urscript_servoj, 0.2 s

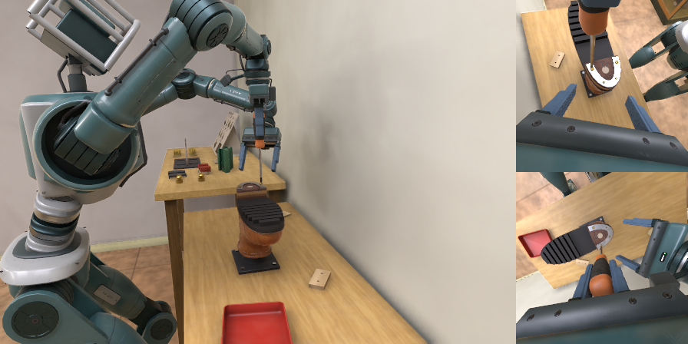R joints 138 22 -121 89 -46 83 72, 454 -98 370, 1 2 -100, 35 94 3, 27. L joints 115 8 -128 68 -15 73 83, 472 -32 255, -37 -44 -82, -76 65 0, 90. Torso joints 329. Base. Camera 100 -932 469, 37 90 -23, 92 -39 -3
servoj([2.4027, 0.3878, -2.1185, 1.5540, -0.8061, 1.4446, 1.2607]) # right
rq_move(192) # right
servoj([2.0123, 0.1310, -2.2284, 1.1786, -0.2609, 1.2695, 1.4480]) # left
rq_move(47) # left
set_torso([0.329])
set_base([0.000, 0.000, 0.0000])

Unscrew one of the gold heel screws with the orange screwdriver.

servoj([2.4716, 0.3411, -2.2202, 1.5498, -0.7232, 1.3979, 1.7131]) # right
rq_move(255) # right
servoj([2.0141, 0.1311, -2.2277, 1.1788, -0.2605, 1.2705, 1.4489]) # left
set_torso([0.328])
set_base([0.000, 0.000, -0.0001])
